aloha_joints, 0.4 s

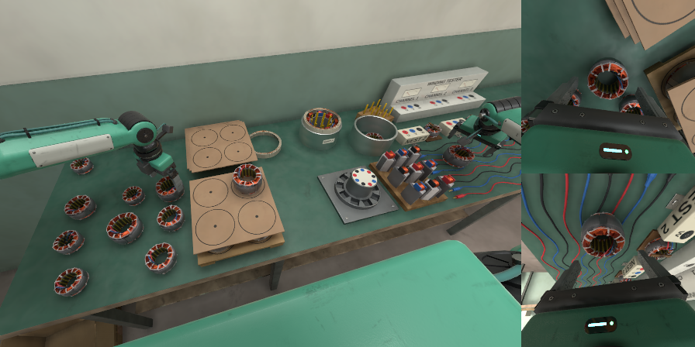R joints 43 82 -52 57 -112 57 -131, 486 -925 85, 20 -46 -87, 93 38 1, 110. L joints 91 33 -107 92 91 -74 13, 621 163 72, -1 1 -100, -71 -70 0, 110. Torso joints 626. Base. Head -16 50. Camera 129 -23 612, 62 -17 -77, -27 -96 0
[1.591, 0.583, -1.870, 1.600, 1.584, -1.289, 0.221, 1.00, 0.745, 1.427, -0.913, 0.988, -1.956, 0.993, -2.282, 1.00, 0.626, 0.000, 0.000, 0.000, -0.271, 0.870]

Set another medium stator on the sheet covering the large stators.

[1.522, 0.565, -1.887, 1.562, 1.533, -1.233, 0.219, 1.00, 0.743, 1.426, -0.914, 0.987, -1.956, 0.991, -2.281, 1.00, 0.627, 0.000, 0.000, 0.000, -0.271, 0.870]
